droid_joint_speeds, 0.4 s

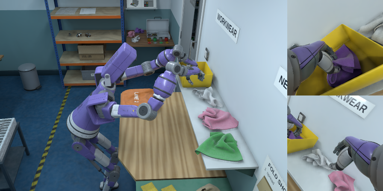R joints 131 33 -49 74 68 -80 15, 639 -151 1352, 39 16 -91, 84 34 42, 40, tips 15 19 124, 21 74 125, 4 74 125, -13 75 121. L joints 121 17 -41 57 40 -94 22, 696 160 1221, 9 0 -100, -100 0 -9, 30, tips 15 -24 124, 21 -69 126, 4 -69 125, -13 -70 122. Torso joints 418. Base. Camera 249 -1475 2141, 4 83 -56, 100 -5 1

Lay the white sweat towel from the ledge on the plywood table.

[0.00, 0.00, 0.00, 0.00, 0.00, 0.00, 0.00, 0.58, 0.000, 0.000, 0.000, 0.000, 0.000, 0.000, 0.000, 0.000, 0.000, 0.000, 0.000, 0.000, 0.09, -0.05, 0.00, -0.15, 0.03, -0.06, -0.05, 0.68, 0.000, 0.000, 0.000, 0.000, 0.000, 0.000, 0.000, 0.000, 0.000, 0.000, 0.000, 0.000, 0.000, 0.000, 0.000, 0.000]
